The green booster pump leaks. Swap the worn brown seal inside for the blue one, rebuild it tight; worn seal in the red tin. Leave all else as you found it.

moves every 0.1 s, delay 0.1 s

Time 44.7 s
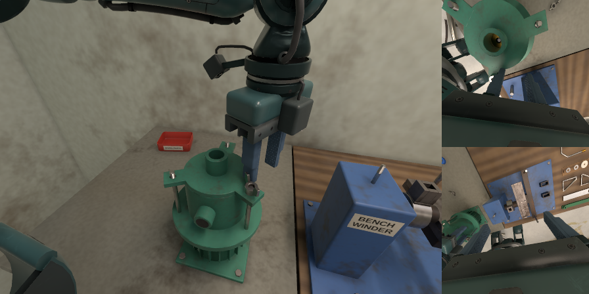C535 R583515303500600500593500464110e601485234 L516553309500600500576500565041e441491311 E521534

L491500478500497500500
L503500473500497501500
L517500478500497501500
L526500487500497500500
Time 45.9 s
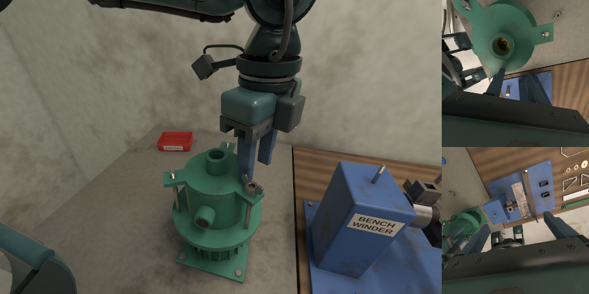C535 R583515303500600500593500464110e601485234 L513553308500600500567500574041e439490309 E521534

L500500476500497501500
L512500475500497501500
L523500483500497500500
L527500495
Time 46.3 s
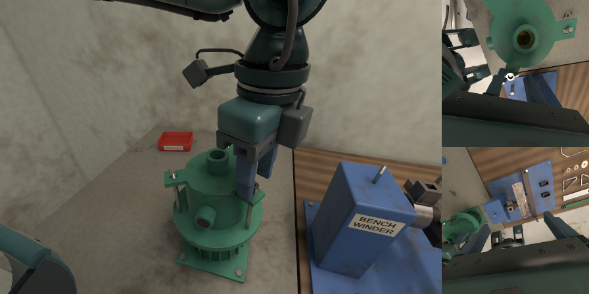C535 R583515303500600500593500464110e601485235 L515553300500600500564500577042e439488307 E521534

L520500511499497500500e519499501
L510500522499497500500
L495499526500497499500
L482500523501497499500
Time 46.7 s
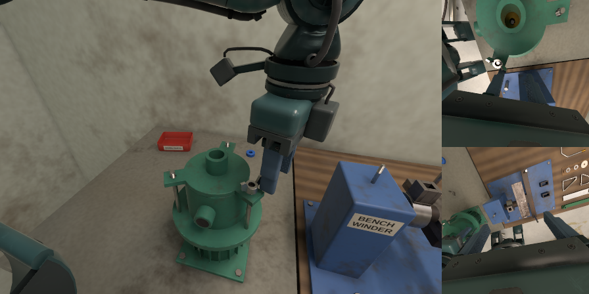C534 R583515303500600500593500464110e601485235 L521553305500600499560501580042e446488307 E521534

L474500511501497500500
L474500499500497500500
L482500485500497500500
L494500477500498500500e496492491
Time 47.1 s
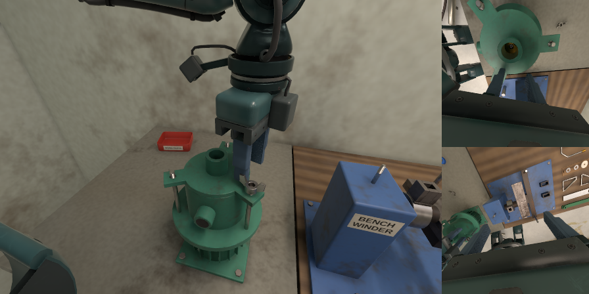C535 R583515303500600500593500464110e601485235 L511553308501600500556500583041e437490308 E521534

L508500476500498501500e512489491
L519500480500498500500e522490494
L517500488499498500500
L507500496
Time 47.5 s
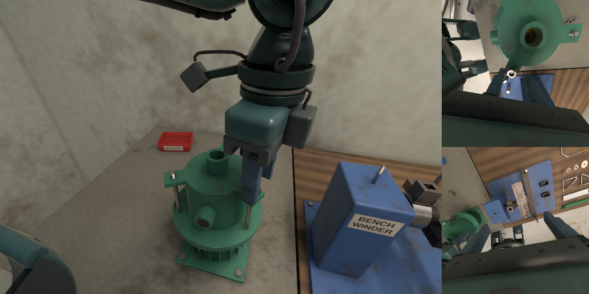C534 R583515303500600500593500464110e601485235 L515553299500600500554500584042e439486305 E521534

hold
hold
L493499500500500500492
L487499501500500500460
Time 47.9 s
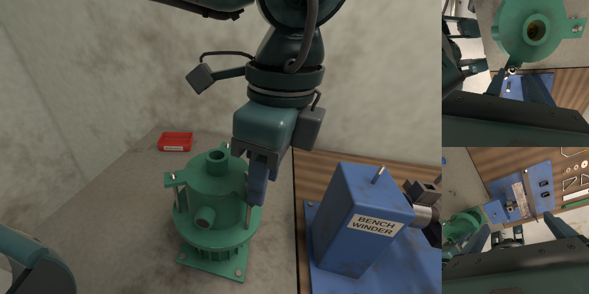C534 R583515303500600500593500464110e601485235 L516553299500600500553500585042e441486305 E521534

L489500501500500500460
hold
hold
hold
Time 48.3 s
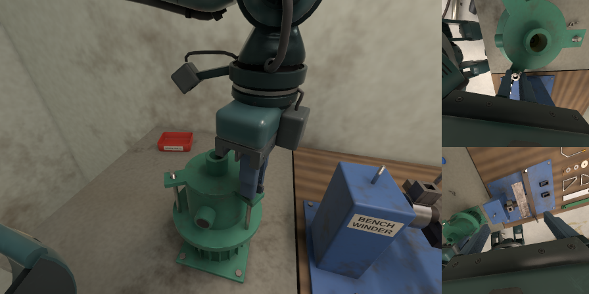C534 R583515303500600500593500464110e601485235 L512553299500600500553500585016e437487305 E521534

hold
L501498501
L501491502
L502483506501502499500
L504485520501504499500
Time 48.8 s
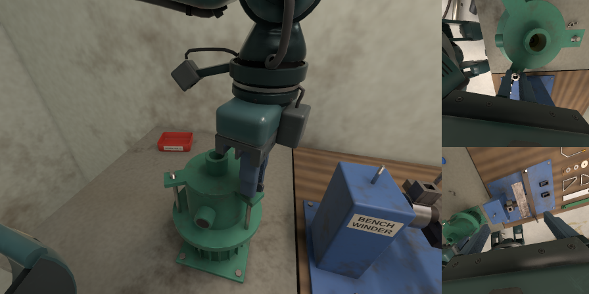C534 R583515303500600500593500464110e601485235 L512552299499600500553501585016e437487305 E521534

L505492535500505500500e504507509
L507499548499507501500e508512514
L508504553500508500500e511515517
L508509556501508500500e512517518
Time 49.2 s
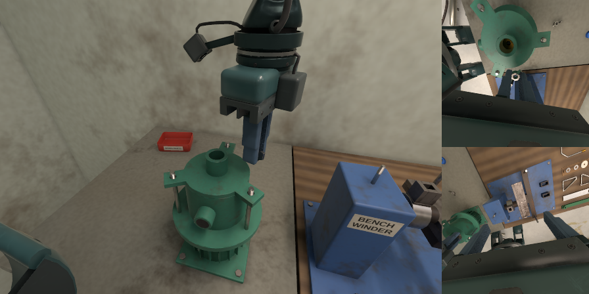C534 R583515303500600500593500464110e601485235 L514547313500600499560501580016e439489308 E521534

L508513555501508500500e514517518
L508518554501509500500e516519518
L508523551501508500500e517520517
L508529548501508500500
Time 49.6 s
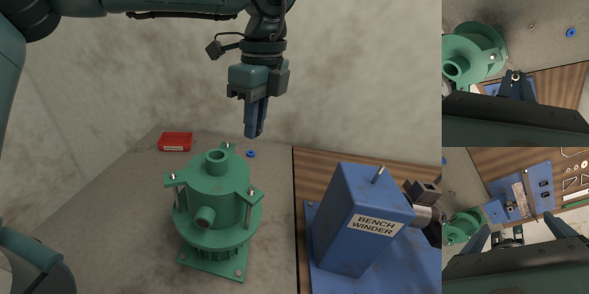C534 R583515303500600500593500464110e601485235 L518553336500600499569501572016e445497316 E521534

L507534544501508500500
L506541539501509500500
L505545533501509499500
L505550527500508499500
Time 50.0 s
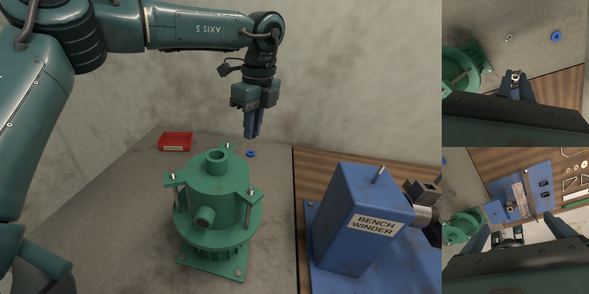C534 R583515303500600500593500464110e601485235 L520567355499600500577501563016e452508323 E521534

L504552521500508500500e512528511
L503554514501508500500e510525509
L502554509501508500500e507526508
L501547505500507500500e505524506
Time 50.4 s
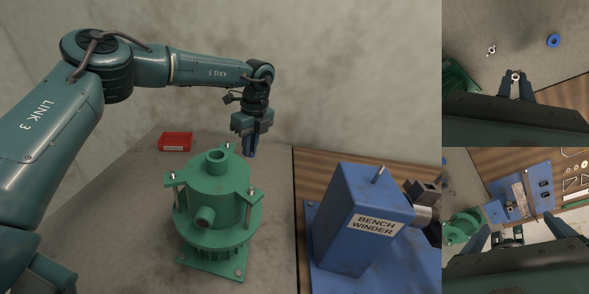C534 R583515303500600500593500464110e601485235 L522590364500600500585501553016e457520328 E521534

L501539503500505500500e504520504
L501525501
L500515500
L500507499
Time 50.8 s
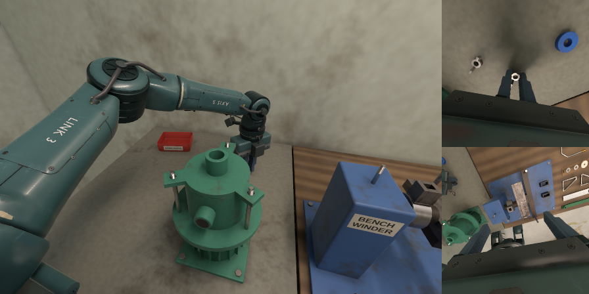C534 R583515302500600500593500464110e601485234 L522606366500600500588501547016e459529331 E521534

hold
hold
L500503499500500500518
hold
